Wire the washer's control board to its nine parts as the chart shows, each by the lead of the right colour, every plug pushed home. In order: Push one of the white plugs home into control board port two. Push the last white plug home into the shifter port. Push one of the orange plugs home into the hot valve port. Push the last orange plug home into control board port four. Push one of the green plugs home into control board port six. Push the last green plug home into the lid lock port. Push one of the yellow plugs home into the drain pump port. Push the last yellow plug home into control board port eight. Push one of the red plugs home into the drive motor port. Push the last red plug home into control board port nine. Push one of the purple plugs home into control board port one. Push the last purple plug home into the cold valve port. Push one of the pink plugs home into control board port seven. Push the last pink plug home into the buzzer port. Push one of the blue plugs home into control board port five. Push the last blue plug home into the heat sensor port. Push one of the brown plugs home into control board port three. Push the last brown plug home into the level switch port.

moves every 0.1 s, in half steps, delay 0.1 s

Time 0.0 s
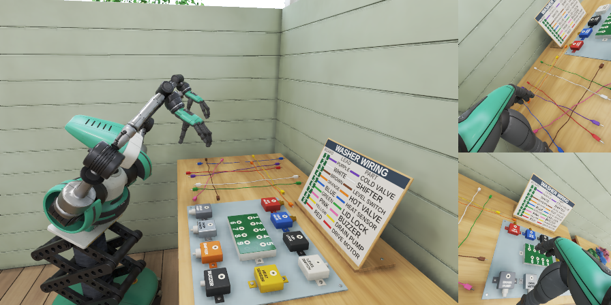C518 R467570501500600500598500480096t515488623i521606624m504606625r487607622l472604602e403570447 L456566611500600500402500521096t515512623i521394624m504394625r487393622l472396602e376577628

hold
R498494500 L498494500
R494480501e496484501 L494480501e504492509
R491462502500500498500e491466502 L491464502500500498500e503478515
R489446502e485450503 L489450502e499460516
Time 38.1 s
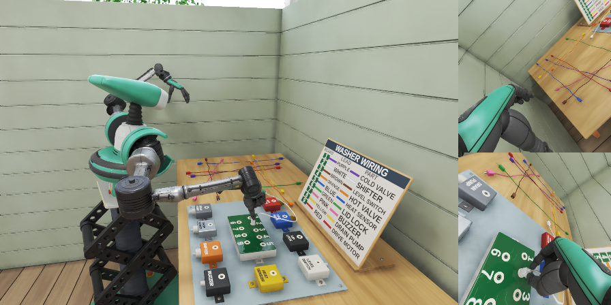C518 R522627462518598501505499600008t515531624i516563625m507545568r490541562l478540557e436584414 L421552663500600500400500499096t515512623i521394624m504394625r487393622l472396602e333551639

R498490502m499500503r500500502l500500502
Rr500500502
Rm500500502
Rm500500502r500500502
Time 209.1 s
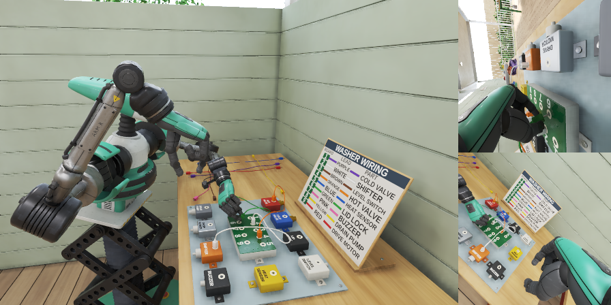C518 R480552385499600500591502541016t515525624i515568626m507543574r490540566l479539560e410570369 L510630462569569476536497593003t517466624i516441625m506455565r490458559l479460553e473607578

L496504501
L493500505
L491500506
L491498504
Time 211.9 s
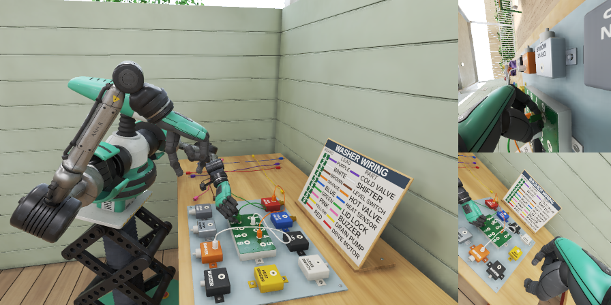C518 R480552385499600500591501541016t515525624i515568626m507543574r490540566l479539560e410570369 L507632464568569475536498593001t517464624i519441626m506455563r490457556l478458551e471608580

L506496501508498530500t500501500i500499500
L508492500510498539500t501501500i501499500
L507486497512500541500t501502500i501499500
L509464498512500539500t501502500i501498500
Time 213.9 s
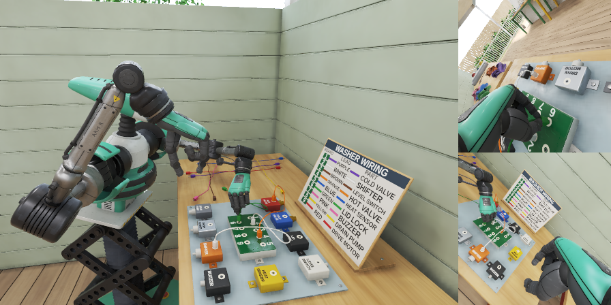C518 R480552385499600500591502541016t515525624i515568626m507543574r490540566l479539560e410570369 L509626464513598486537508593000t516459622i517449624m506456572r490460565l479461558e480600565

L500514500t499505502i498492502
L500518500t500502501i499495501
L502524502
L503530505i499497501
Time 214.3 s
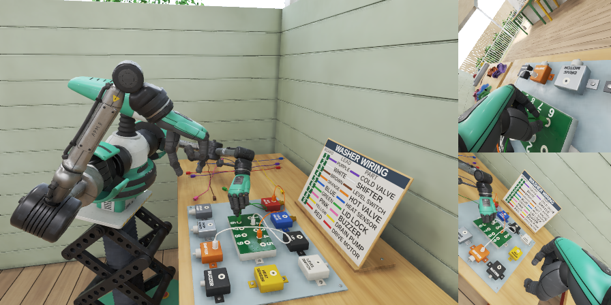C518 R480552385499600500591501541016t515525624i515568626m507543574r490540566l479539560e410570369 L508627464514598485537509592000t515464625i516442625m506456574r490460566l478461559e479601566

L505532505
L507534504
L507534506
hold
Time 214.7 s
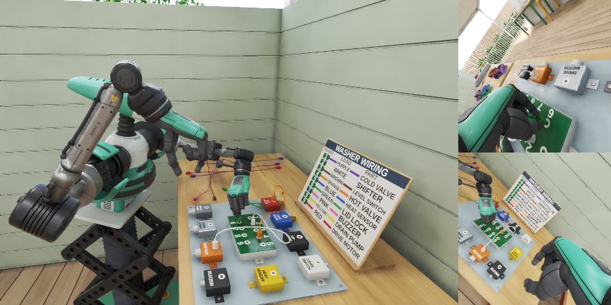C518 R479552385499600500591501541016t515525624i515568626m507543574r490540566l479539560e410570369 L508627463514598484537510592000t515464625i516442625m506456574r490460566l478461559e479602566

hold
L505532505
L504518503510500502500t500506499i498491501
L500502500514500503500t500507499i498489501
L501498496514500501500i498488501
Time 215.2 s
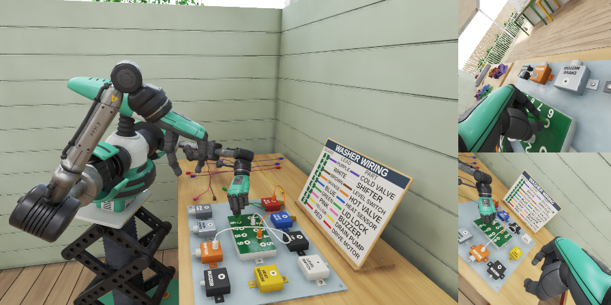C518 R480552386499600500591501541016t515525624i515568626m507543574r490540566l479539560e410570369 L508627464513598486537508593003t515466624i516440625m506456574r490460566l478461559e480600565

L499496496511500498500i498489501
L502486498509500496500i500500499
L502482500509500496500i501504499
L502486500i501505499
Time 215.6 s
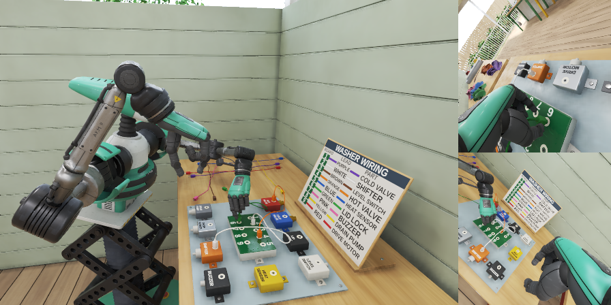C518 R480552385499600500591502541016t515525624i515568626m507543574r490540566l479539560e410570369 L508626464514599494537501593012t515471624i514431626m506456574r490460566l478461559e481597562

hold
hold
hold
hold
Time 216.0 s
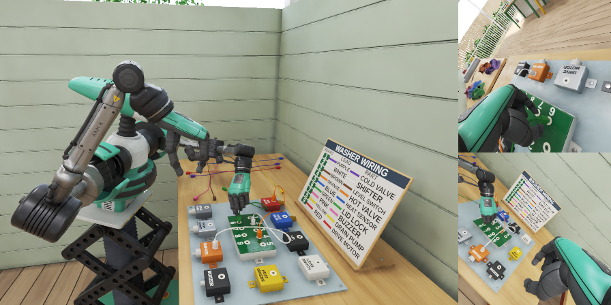C518 R480552385498600500591502541016t515525624i515568626m507543574r490540566l479539560e410570369 L509625464515599495537499593010t515471624i515435625m506456574r490460566l478461559e481597562

L500500502496502499500t500497500i500504500
L502500502492502500500
L502502502489502502500
L500500502489502502500t500497500i500504500
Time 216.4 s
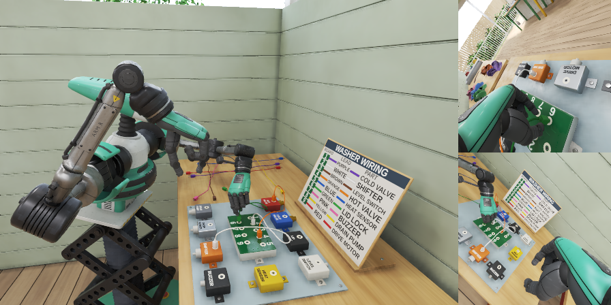C518 R480552385499600500591502541016t515525624i515568626m507543574r490540566l479539560e410570369 L509625464515599491538503592006t515469624i515438625m506456574r490460566l478461559e481598563

L500502502491502502500i500504500
L500502502493500503500t500497500
L500502500t500497500i500502500
L500502500t500498499i500503499
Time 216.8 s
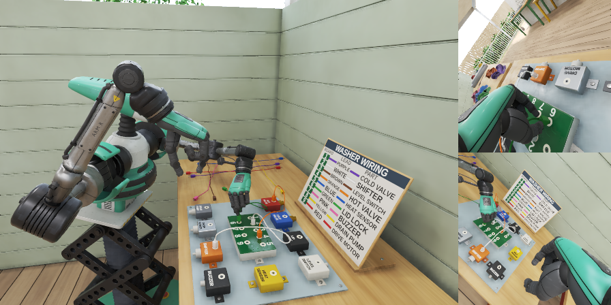C518 R480552385499600500591502541016t515525624i515568626m507543574r490540566l479539560e410570369 L509625464513598486538508592001t515465624i516442625m506456574r490460566l478461559e480600565

L500506500t501490497i502511496m500500498r500499498l500500498
L500512500t500500501i500499500m500500501r500499500l501500500
L500516500t500494499i501505499m500500499r500500499l501500499
L502520502t501489496i502510496m500500497r500500497l500499498e497502504
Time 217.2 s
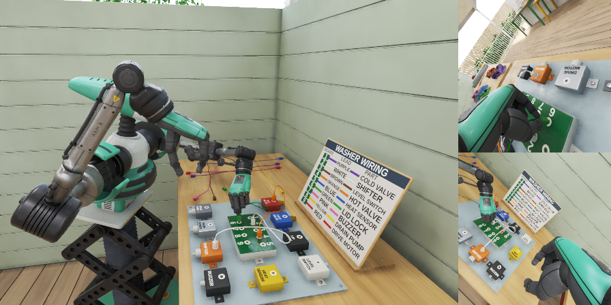C518 R480552385499600500591501541016t515525624i515568626m507543574r490540566l479539560e410570369 L509627464513598486538508592000t515462624i516445624m506456574r490459565l479461559e480601565

L502524502t501487495i502513495r500500497l500500497e497504505
L504530503t501486495i502514495m500500497r500500497e497508504
L504532503t501488496i502513495m500500497r500500497l501499498
L505526503t501490496i502512495m500500497l501499498
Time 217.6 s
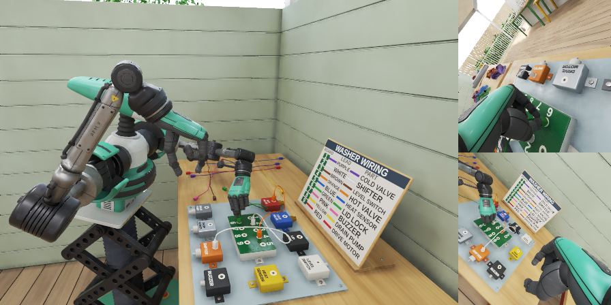C518 R480552386499600500591501541016t515525624i515568626m507543574r490540566l479539560e410570369 L508628464513598485539509592000t515460623i516446624m506456570r490460562l479461556e479601565

Lt501492497i502510496m500500497r500500497l501499498
L505526505t501494498i501508497m500500497r500500497l500500498
Lt501495499i501507498m500500497l500500498
Lm500500497r500499498l500500498
Lt501496499i501506498m500500497l500499498
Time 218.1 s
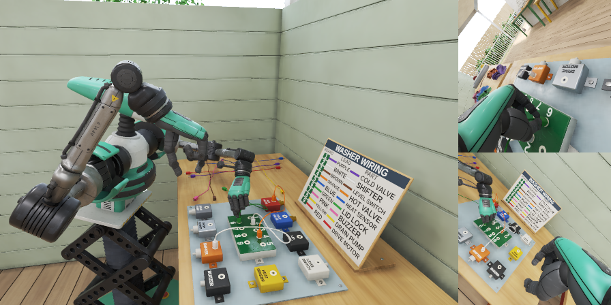C518 R479552385499600500591501541016t515525624i515568626m507543574r490540566l479539560e410570369 L508628464514598484539509592000t515460623i516446624m507456565r490460558l479460553e479601566

Lm500499498r499499498
Lt501498500i501504499r499499499
R507502507502500500500 L504518503t500499500i500503499m500500501r499499500l500500501
R508506522506502501500 L502504500504500499500t500505501i500496501m500502503r500500503l500500503
R513514548510504502500 L500494500507500497500t500512501i499489501m500500506r501503505l501503505
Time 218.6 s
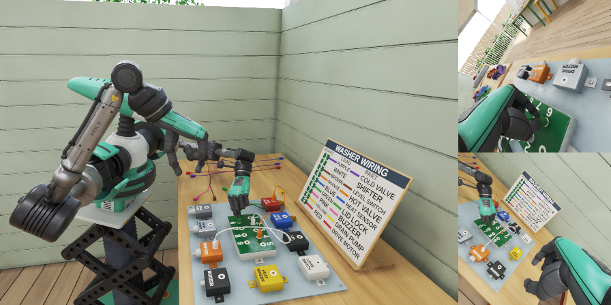C518 R480552387499600500591501540016t515525624i515568626m507543574r490540566l479539560e410570369 L508628464514598485539509592000t515460623i516446624m507455564r490458557l478459552e479601566

R515522575516506503500 L498486500507500495500t500514501i499486501m500501509r500502507l500501504
R517526597519506506500 L494472501507500497500t500511501i499487501
R515530613523508509500 L489452502505500497500i499494500m499500505l500500502
R518534620525508509500 L491430513505498497500t500502500r500500502
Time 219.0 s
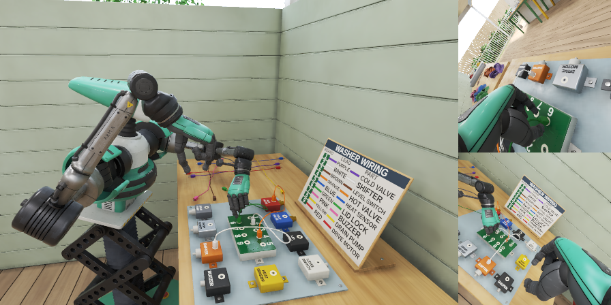C518 R483557403495599511593500537016t515525624i515568626m507543574r490540566l479539560e411572369 L508625464515598489539504592014t515474624i516432626m507457573r490460564l478460556e481598565

R520536622525508507500e516506503 L498416530506496499500i500501500r500500502l500500502
R522536623525508507500e518504504 L509414557508490502500l500500502
R520534622525510507500 L522420582505486505500
R520536622525510507500 L530430600503482507500l501500501e488466561
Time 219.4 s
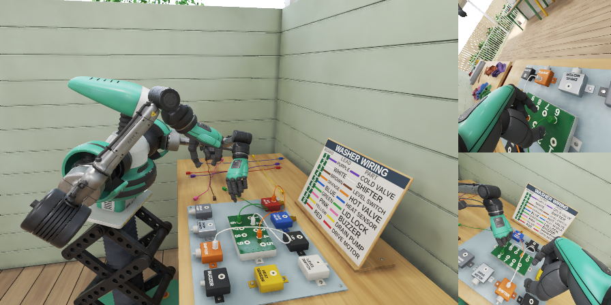C518 R486564428491596528595500531016t515525624i515568626m507543574r490540566l479539560e416573370 L508609472517598494534499594015t515474624i516432626m506456574r490460566l478460559e481590570

R520536622525508507500 L537432610502480509500
R520536622524508505500 L540434614502478509500l501500501
R520538622522508504500 L540436614502478509500
R520538622518506504500 L538436614502478509500
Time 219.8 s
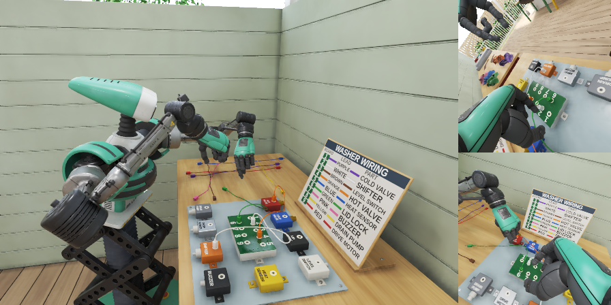C518 R490571453488589543597501525016t515525624i515568626m507543574r490540566l479539560e425575373 L515595494512599497521500598015t515474624i516432626m506456574r490460566l479461559e477584582

R520542622516506503500e565510534 L534434613502478509500
R518542622514504501500e564506538 L526436613500472508500
R518542622512504500500 L511436615501466506500e462470557
R518542622510504500500 L492440617501458504500
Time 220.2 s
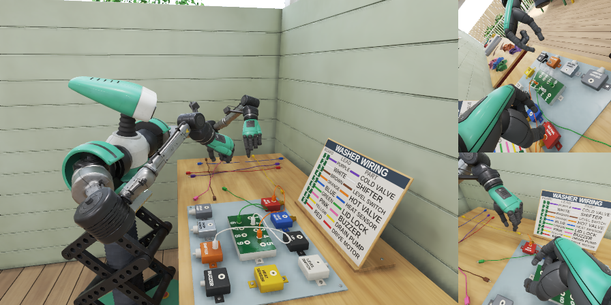C518 R493579478487584552597501522016t515525624i515568626m507543574r490540566l479539560e439577381 L521582517507600499503501600015t515474624i516432626m506456574r490460566l479461560e471579592

R520542622510506500500 L478436618501452504500
R519548618510506500500 L468440618499448504500
R517552614510504500500 L466440616499448504500
R516566599510504500500 L466440616499448504500
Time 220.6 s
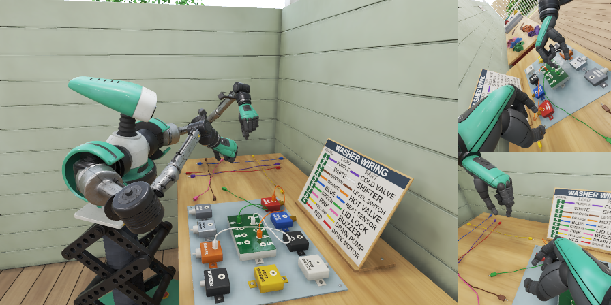C518 R496588502488580558598501519016t515525624i515568626m507543574r490540566l479539560e453580395 L517570541504600501469501595015t515474624i516432626m506456574r490460566l479461560e458575605

R514584582510504500500e533540550 L466438616499448504500
R513602566510506500500e519550537 L466440614499448504500
R509614555510504500500e510562531 L468444606499450504500
R506620548508504500500e504570529 L474454589499460504500
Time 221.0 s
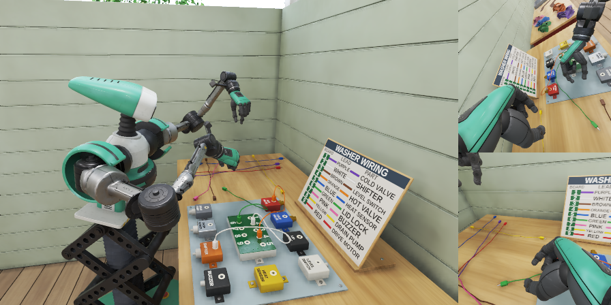C518 R499605519488576564599501517016t515525624i515568626m507543574r490540566l479539560e458590403 L510558564502600500437501578015t515474624i516432626m506456574r490460566l479461560e447572613

R507618544508504500500e500572531 L483468564500472502500
R506606542506504499500e497566532 L490480537500484500500
R502590539506504499500e497560532 L497492514
R499566533 L500498502502498500500
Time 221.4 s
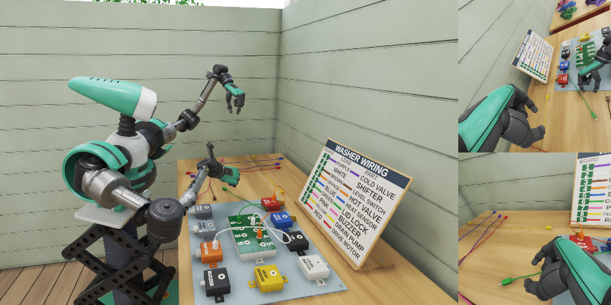C518 R499627528489572569599501515016t515525624i515568626m507543574r490540566l479539560e458603410 L507552576501600500424501565015t515474624i516432626m506456574r490460566l479461560e444571614

R498544522502502500500
R500522512
R499510504
hold
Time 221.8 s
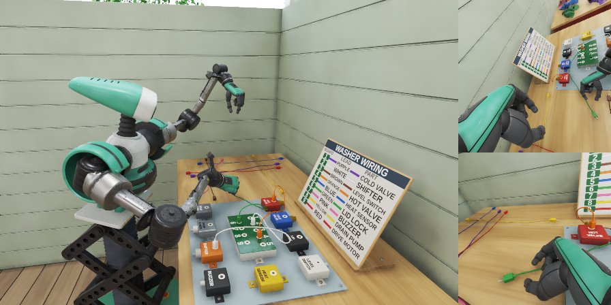C518 R499635533489571570599501514016t515525624i515568626m507543574r490540566l479539560e457607413 L507552576500600500424500565015t515474624i516432626m506456574r490460566l479461560e445571614

hold
R500500500
hold
R499502504500494498500
R498502510500488498500
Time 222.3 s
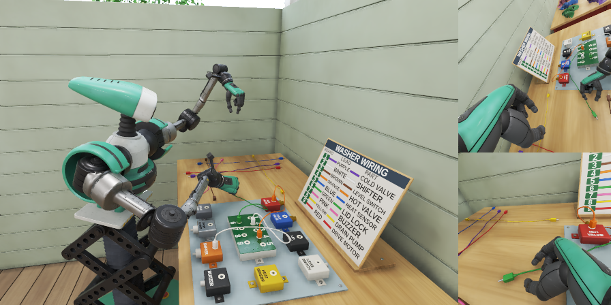C518 R499635533489571570599500515016t515525624i515568626m507543574r490540566l479539560e457607413 L507552576500600500424500565015t515474624i516432626m506456574r490460566l479461560e445571614

R498504518500478498500
R499508526500470500500
R498510530500464500500
R497508532500460500500
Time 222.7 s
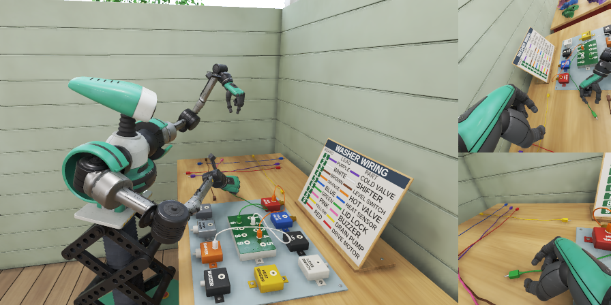C518 R498637538476571566594500534016t515525624i515568626m507543574r490540566l479539560e460603415 L507552576500600500424500565015t515474624i516432626m506456574r490460566l479461560e445571614

R497508534500458500500
R499508535500460500500
R498512530500468500500
R495514525502474500500
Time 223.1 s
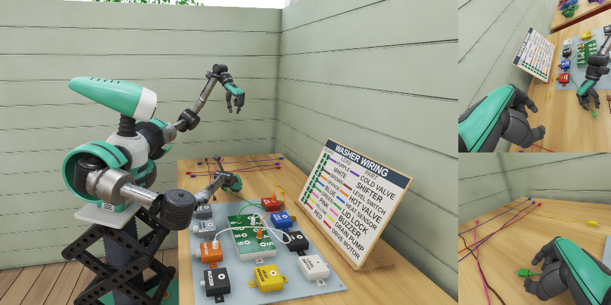C518 R497639544459571557581500558016t515525624i515568626m507543574r490540566l479539560e464599423 L507552576500600500424500565015t515474624i516432626m506456574r490460566l479461560e445571614

R492520519502482500500
R493522513
R494518507
R497514504e499498504
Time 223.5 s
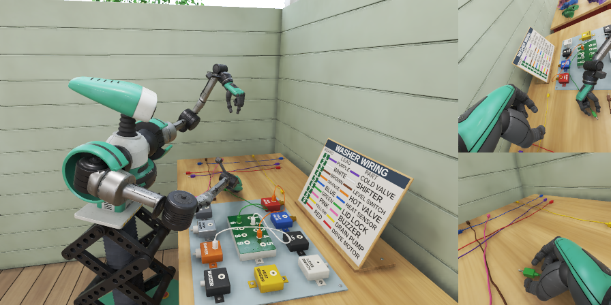C518 R495643547454570554576500565016t515525624i515568626m507543574r490540566l479539560e463604428 L507552576500600500424500565015t515474624i516432626m506456574r490460566l479461560e445571614

hold
Rt499501500
hold
hold
R498502500500496500500t499503500i500496500
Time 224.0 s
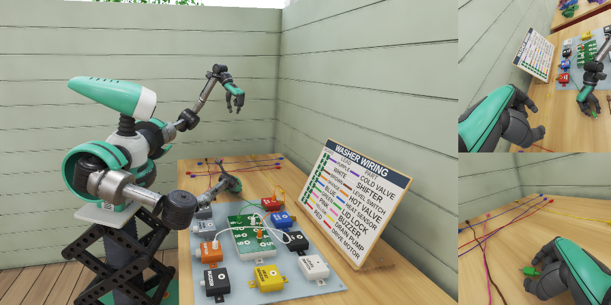C518 R495643547454570555577500564016t516525624i515568626m507543574r490540566l479539560e463603428 L507552576500600500424500565015t515474624i516432626m506456574r490460566l479461560e444570614

R498502502500492500500t499505500i500494500
R498502502500492500500
Rt499505500i500493500
R498502500500498500500t499505500i501494500
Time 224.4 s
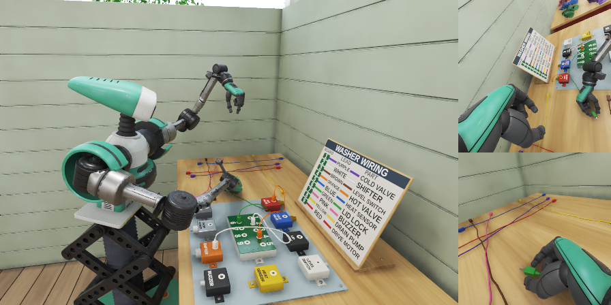C518 R495643547452570553574500567009t516529624i515563626m507543574r490540566l479539560e463604429 L507552576500600500424500565015t515474624i516432626m506456574r490460566l479461560e444570614

Ri501493500
Rt499505500i501493500
Rt499501499i500497499
Rt499507498i501492497m500500499r500500499l500500499
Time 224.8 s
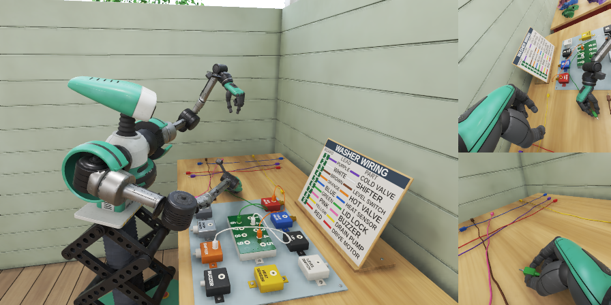C518 R495643547452570553573499568004t516532625i516558627m507543574r490540566l479539560e463604429 L507552576500600500424500565015t515474624i516432626m506456574r490460566l479461560e444570614

Rt500514495i502486494m500500497r500500497l501500497
Rt500519494i503483493
Rm500500497r500500497
R500496500m500500497r500500497l501500497
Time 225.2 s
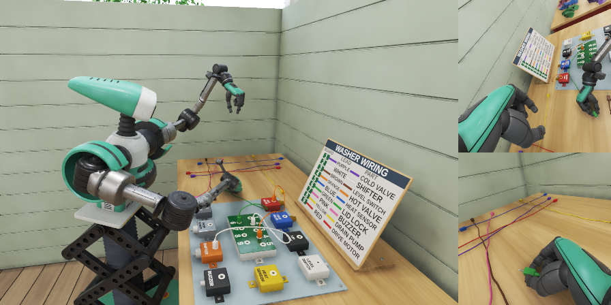C518 R495643547452570553573500568002t516533624i516556625m507543571r490540563l479539557e463604429 L507552576500600500424500565015t515474624i516432626m506456574r490460566l479461560e444570614

R502488500498500498500m500500497
R505472497495500495500t500515495i502486494m500500497r500500497
R509450487489500492500t501510497i502491497m500500497r500500497l500500498
R516428473486498487500t501508498i501492498m500500497l500500498 L498498500
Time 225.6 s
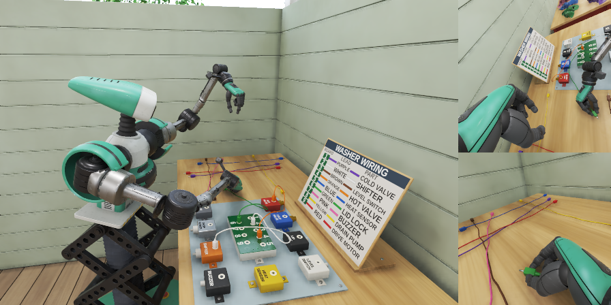C518 R495640547453572551573500568002t515533624i516557625m507543568r491540560l480539554e464600428 L507552576500600500424500565015t515474624i516432626m506456574r490460566l479461560e444570614

R525412456483496482500t501509497i501491497m500500497r500501498l500501498
R535404440481494482500t501510497i501489496m500500497e508424471
R543400431479494481500t501512496i502487495m500501498r499501499l500501499
R544400425478494479500t502514496i503486495m500501498r499501499l500501499
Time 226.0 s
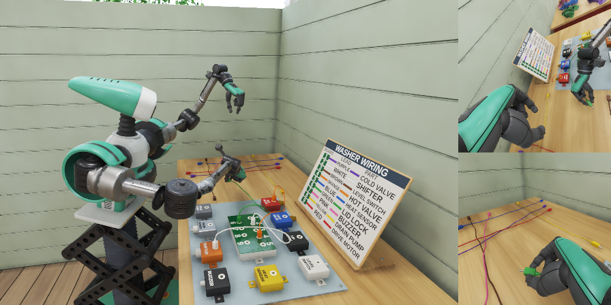C518 R502623537461583541572499570002t515533624i516557626m507544564r491540558l479540552e466585422 L507552576500600500424500565015t515474624i516432626m506456574r490460566l479461560e444570614

R546404424478494479500t502516495i503485494
R548420416478494479500t502518494i503483493r500501499l500501499
R553440409478494479500r500501499e489454473
R559462402480494479500e488466471
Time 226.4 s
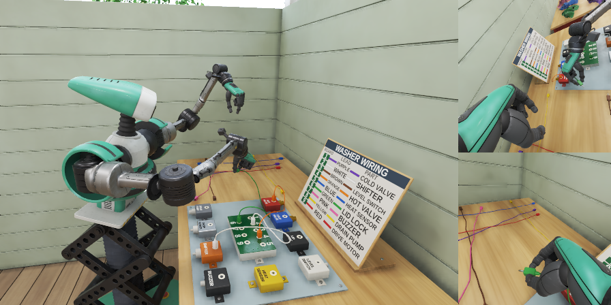C518 R512606520474593526569499573002t515533624i517556626m507545563r490541557l478541551e465575417 L507552576500600500424500565015t515474624i516432626m506456574r490460566l479461560e444570614

R562482396480494478500t502515496i502486495r500502499e488478469
R565496391480494478500t502510497i501491497e486490467
R566500389478494477500t502508498i501493498e486494469
R566500389478494477500e487494473
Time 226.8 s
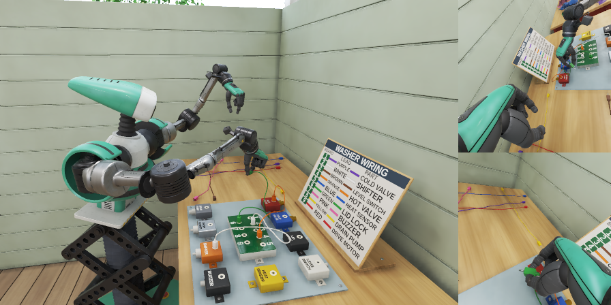C518 R525603499488598512566499576003t516533624i516557626m507545563r490543556l478541551e462571410 L507552576500600500424500565015t515474624i516432626m506456574r490460566l479461560e445571614

R563502391478494477500r500500501e487496475
R563502391480494478500i501491497e488498477
R566500389480494478500e488500479
R566504389481494476500e490502480
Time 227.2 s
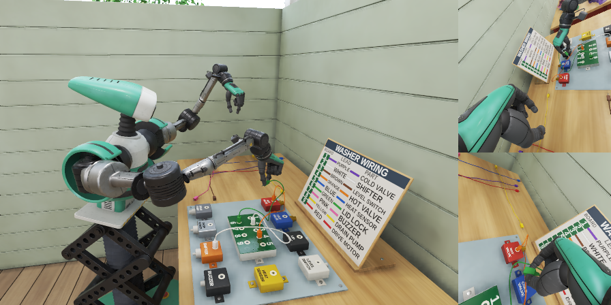C518 R539603476503600498562499579003t516533624i516557626m507545563r490543557l478541551e459571405 L507552576500600500424500565015t515474624i516432626m506456574r490460566l479461560e444570614

R565504391481494476500t501511497i502489496e488504481
R561514394481496476500t501509498i501491497r499500499e493510484
R555530403482496476500t502511497i502489496e491518482
R545554419482494476500t502513496i502488496e490528480
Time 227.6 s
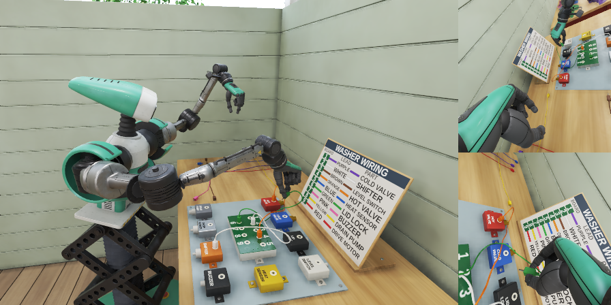C518 R553605454520597486559500581003t516533625i516557626m507545563r490543556l478541551e458573402 L507552576500600500424500565015t515474624i516432626m506456574r490460566l479461560e445570614

R535576438484494478500t502515495i503486495e490536480
R525582458487496483500t502516494i503485494e489536483
R513576474492498488500t501514496i502486495
R506556489t501511496i501487495
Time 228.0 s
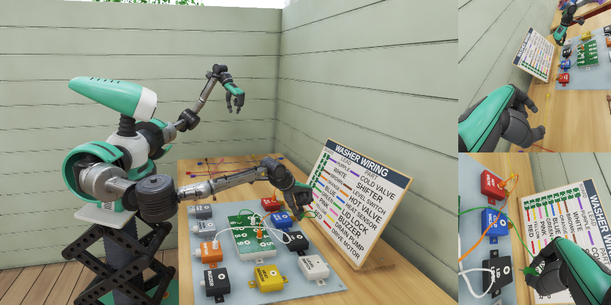C518 R561620442533592478556500583002t517534624i517557626m507545563r489543556l478541551e456580399 L507552576500600500424500565015t515474624i516432626m506456574r490460566l479461560e445571614

R501538496498500498500t500507498i500492497
R500518500t501508498
R500506500
R500500500
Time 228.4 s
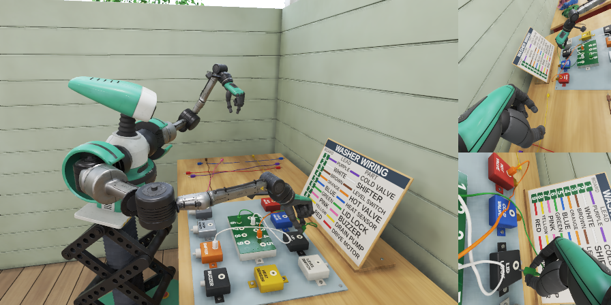C518 R561627441535591477556500583003t516533624i516557626m507545563r489543556l478541551e456583398 L507552576500600500424500565015t515474624i516432626m506456574r490460566l479461560e445571614

hold
hold
R498502512495498503500
R496504522491498504500
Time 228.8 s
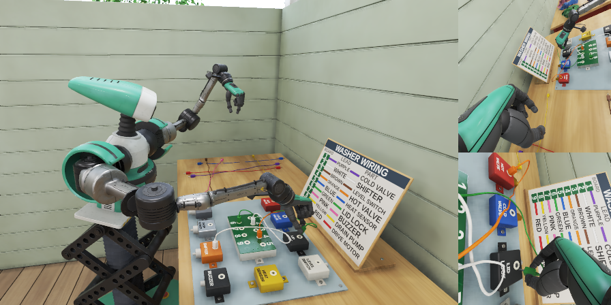C518 R561627442535591476555501583003t516533624i516557626m507545563r489543556l478541551e456582399 L507552576500600500424500565015t515474624i516432626m506456574r490460566l479461560e445571614

R496506518493498505500
R500506508
R502508498
R504508499
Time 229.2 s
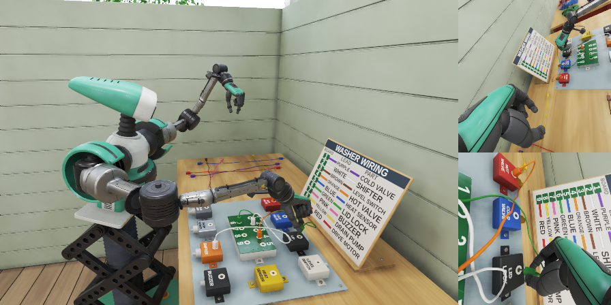C518 R561628444533591474555505584003t516533624i516557626m507545563r489543556l478541551e457582401 L507552576500600500424500565015t515474624i516432626m506456574r490460566l479461560e445571614

R506506499
R506506501
R504504501
R500504500
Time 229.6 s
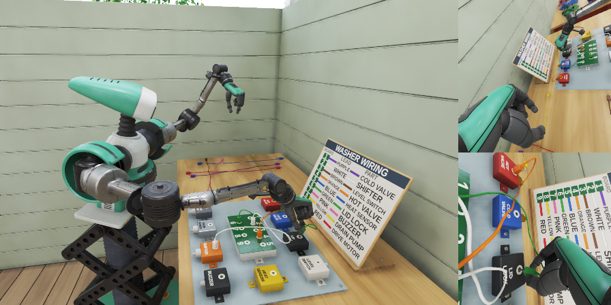C518 R562630444533591474555504584003t516533624i516557626m507545563r489543556l478541551e458583402 L507552576500600500424500565015t515474624i516432626m506456574r490460566l479461560e445571614

R496504501
R491504502
R491504506t502510497i502490497
R493504507t502512496i502488496
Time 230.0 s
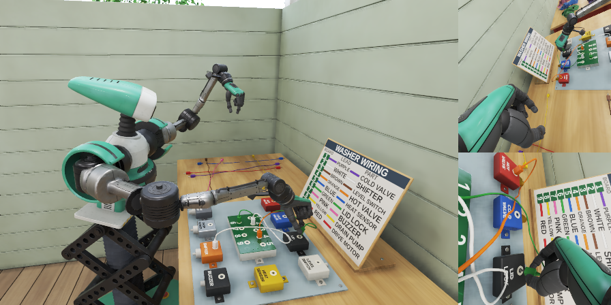C518 R561630444533591474555504584003t516533624i516557626m507545563r489543556l478541551e457583401 L507552576500600500424500565015t515474624i516432626m506456574r490460566l479461560e445571614

R495506503t502513496i502487496
Rt502515495i502485494
Rt502509498i502490497
R498502500t502511497i502488496
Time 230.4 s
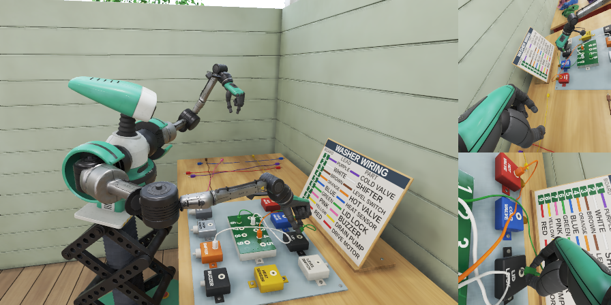C518 R561630445533591474555504584002t516533624i516557626m507545563r489543556l478541551e457583401 L507552576500600500424500565015t515474624i516432626m506456574r490460566l479461560e445571614

Rt502513496i502487495
Rt502515495i503485494
Rt502517494i503482493
R500498500
